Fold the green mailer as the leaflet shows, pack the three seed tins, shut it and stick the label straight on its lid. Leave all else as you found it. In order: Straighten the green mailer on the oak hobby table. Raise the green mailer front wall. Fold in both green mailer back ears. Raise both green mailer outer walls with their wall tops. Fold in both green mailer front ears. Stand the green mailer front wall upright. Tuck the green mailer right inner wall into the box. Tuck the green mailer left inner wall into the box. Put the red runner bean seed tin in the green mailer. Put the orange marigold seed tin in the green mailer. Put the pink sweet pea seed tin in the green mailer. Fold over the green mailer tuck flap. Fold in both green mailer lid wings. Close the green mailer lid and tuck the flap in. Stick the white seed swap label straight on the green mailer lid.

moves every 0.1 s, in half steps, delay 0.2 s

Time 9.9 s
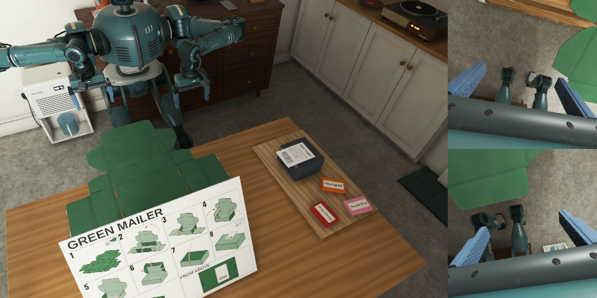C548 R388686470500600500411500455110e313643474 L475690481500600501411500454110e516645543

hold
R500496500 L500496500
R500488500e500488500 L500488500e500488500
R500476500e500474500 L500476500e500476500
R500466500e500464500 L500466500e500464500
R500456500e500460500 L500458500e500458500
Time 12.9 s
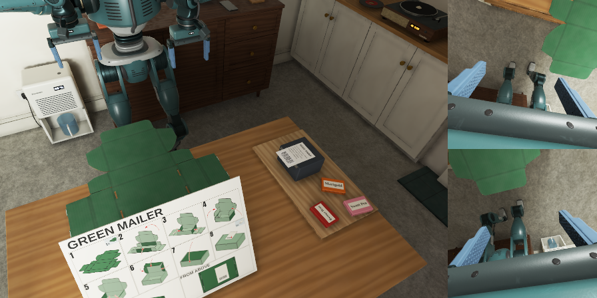C548 R388642470500600500411500455110e313598474 L475646481500600501411500454110e516600543

B505496500
B514489500
B524481500
B532475500
B537471500
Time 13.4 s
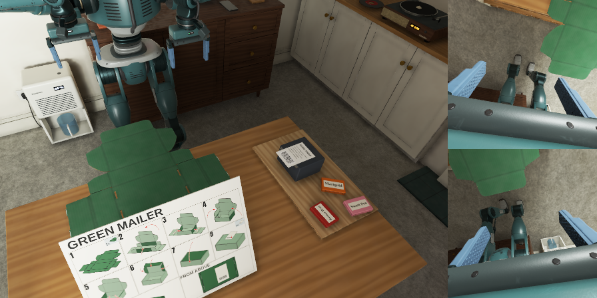C548 R387641467500600499411500455110e313598471 L475645478500600500411500454110e515600540

B540469500
B541468501
B540469501
B535473500
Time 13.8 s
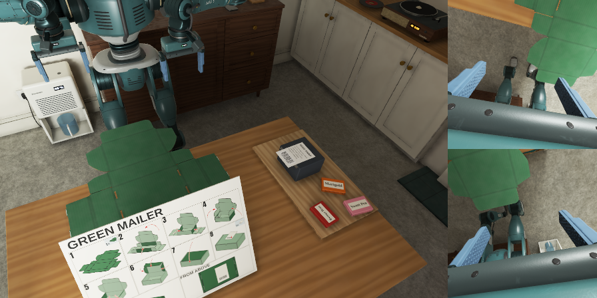C548 R383641448500600499411500455110e309598452 L471646459500600501411500454110e512600521

B528478500
B519485500
B510492500
hold
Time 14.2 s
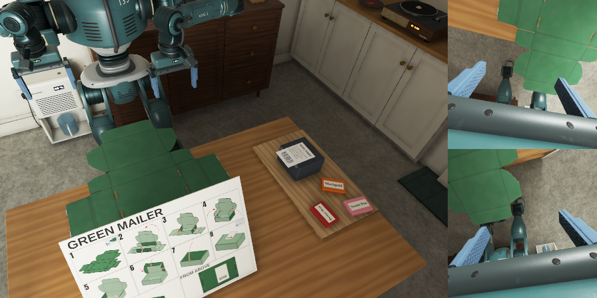C548 R380642428500600500411500455110e305598432 L467646439500600501411500454110e508600501

hold
hold
hold
hold
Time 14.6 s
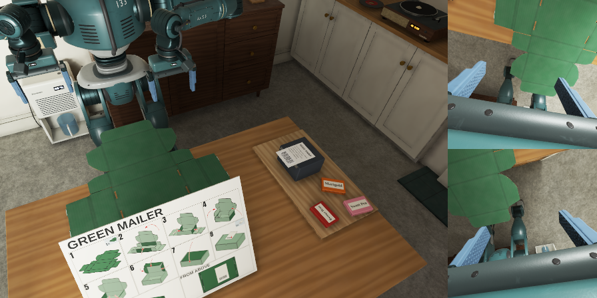C548 R379641425500600500411500455110e305598429 L467646436500600501411500454110e507600498

hold
hold
R500498498
R506496491498504498500
R516488481495512495500
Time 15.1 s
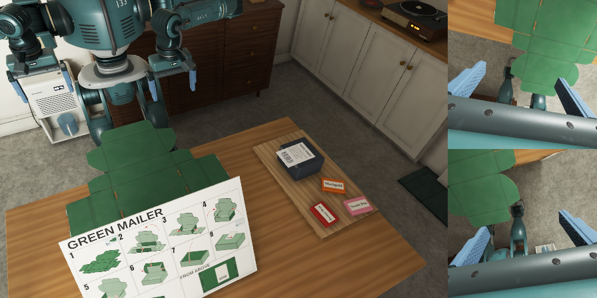C548 R379642425500600500411500455110e305598429 L467646436500600501411500454110e507600498

R527480469491520492500
R536470456488528489500e523494488
R544460444487536485500e530494486
R553450433486542481500e534492485
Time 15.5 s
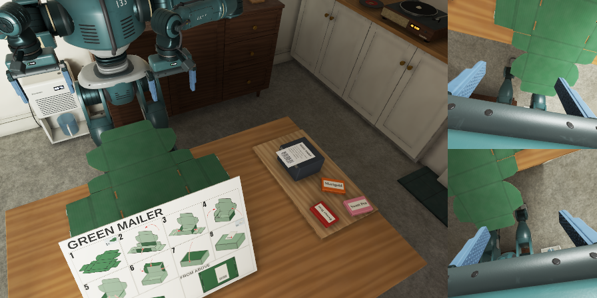C548 R382639421503600496407502462110e306597429 L467646436500600501411500454110e507600498

R560440427485548476500e538488485
R565432422486554470500e544488485
R568424418487560465500e548488484
R571416415490564461500e555490483
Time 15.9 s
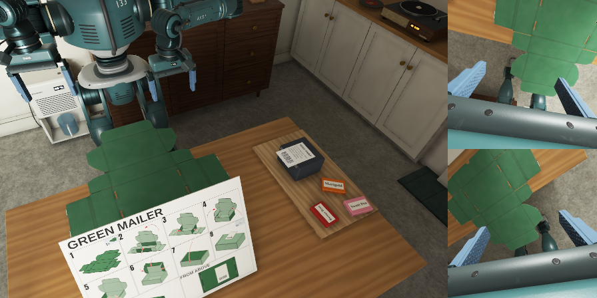C548 R394628407514598483401513492110e314595425 L467646436500600501411500454110e507600498

R571410415493566456500e561490484
R569410416498570453500e562492486
R564412417503572447500e566494487
R560416419510572445500e568498490
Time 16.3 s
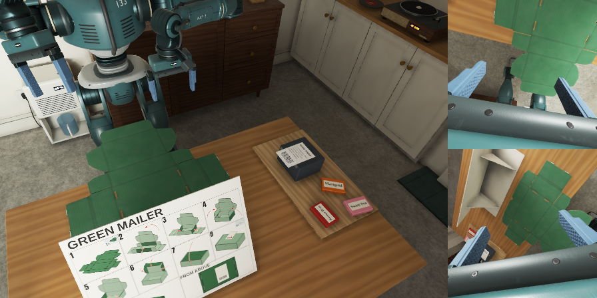C548 R409610389529590466415540534110e326593422 L467646436500600501411500454110e507600498

R554426419514572444500e571500492
R547440422520572445500e570502496
R540456427524570446500e570504498
R535474432528568447500e567506500
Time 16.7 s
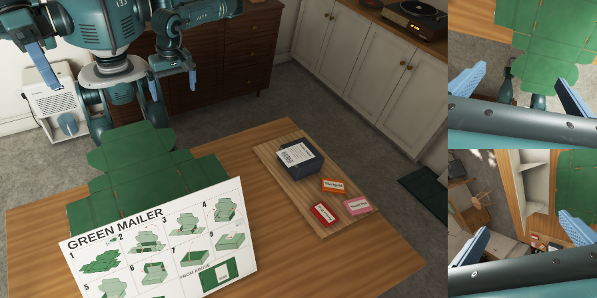C548 R421593372540579453466560572110e341591419 L467646436500600501411500454110e507600498

R532492437531566451500e564510505
R528510443532564456500e564510505
R525526450533562460500e560512506
R521538457534558464500e555512510
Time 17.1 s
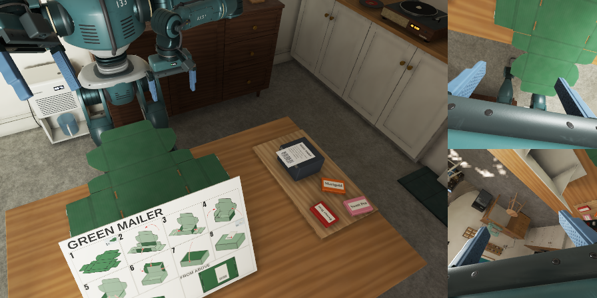C548 R429587357544573447529544585110e356592420 L467646436500600501411500454110e507600498

R520548465533552470500e551510511
R520556474530546476500e545510509
R516556481526540481500e541510511
R513554488524536485500e533510509
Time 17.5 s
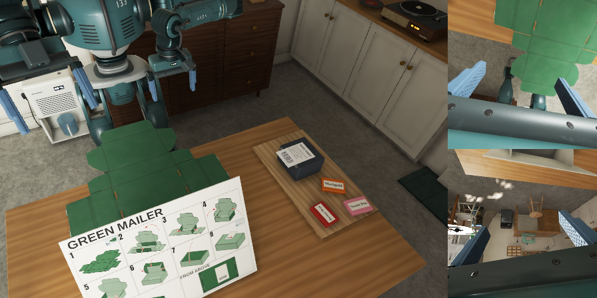C548 R434594347541575448571510570110e369595422 L467646436500600501411500454110e507600498

R511550494521530488500e527508508
R509542498516524493500e525506507
R506530499511516496500e519504506
R504518501507510497500e512502502
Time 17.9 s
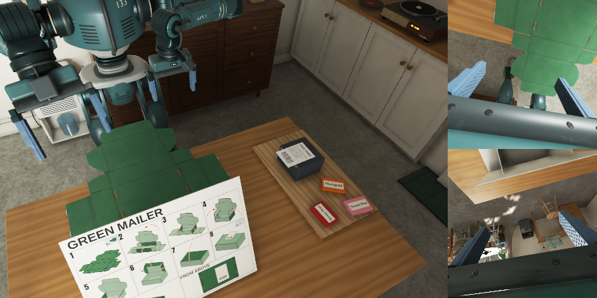C548 R437606345537579452587489548110e376597424 L467646436500600501411500454110e507600498

R502508500e504500499
Re502500498
R500500500500500500500
hold
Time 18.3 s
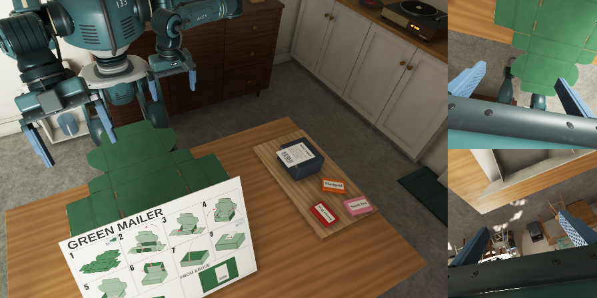C548 R438611344534582453591484539110e379597425 L467646436500600501411500454110e507600498

hold
hold
R506498499501498496500
R516496501500496492500
R524492503499494487500
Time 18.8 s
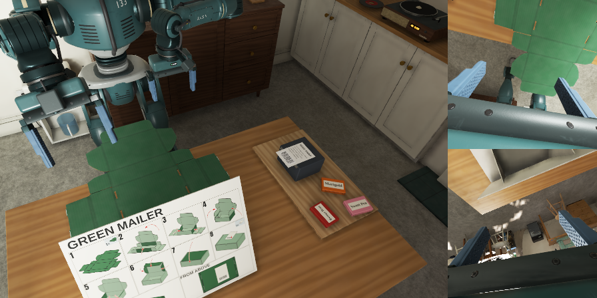C548 R438611344534582453591484539110e379598425 L467646436500600501411500454110e507600498

R532490503498494481500
R542486505499492475500
R549482508500490471500e491512492
R554476513499488465500e484514487
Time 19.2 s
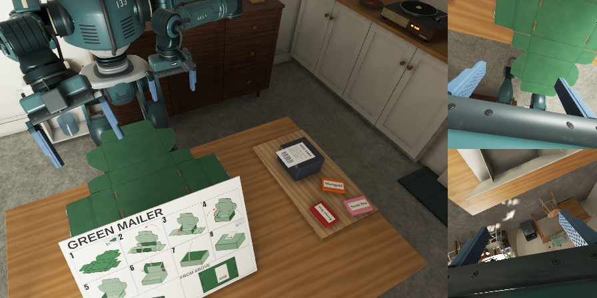C548 R443610345544578454587476543110e378599424 L467646436500600501411500454110e507600498

R556468516500488461500e482520486
R559460521503486456500e486522489
R560450527506486450500e486524489
R555446532509486447500e480528488
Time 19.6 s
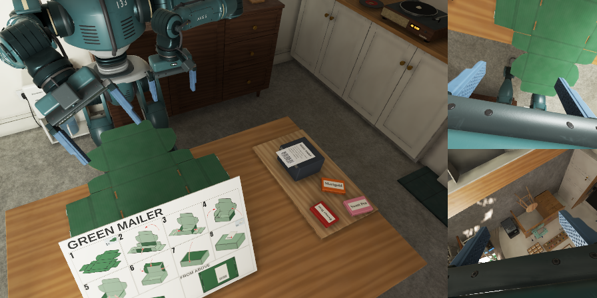C548 R455605347565564459575456549110e376602422 L467646436500600501411500454110e507600498

R548438537510486445500e479530485
R539430539514486442500e478532489
R528422541519488439500e480532488
R515418538526488436500e475536491
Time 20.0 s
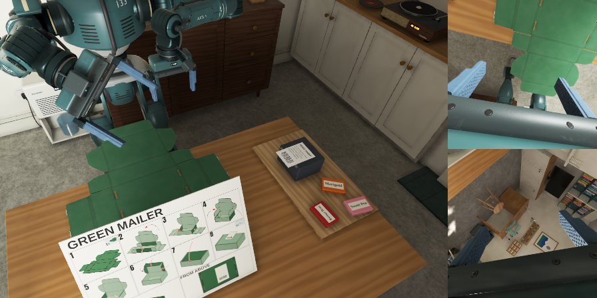C548 R467593354588536470547429552110e372608420 L467646436500600501411500454110e507600498

R500416537530488435500e476534489
R486420528534490436500e473534490
R473426521540492437500e471532490
R461434508548492438500e473534492
